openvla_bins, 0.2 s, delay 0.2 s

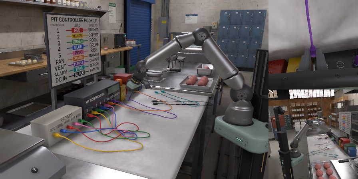R -38 53 1480, -38 82 44, -49 22 -84, 12. Camera 478, 1 -97 -26

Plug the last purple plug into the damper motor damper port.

159 106 134 128 123 128 0
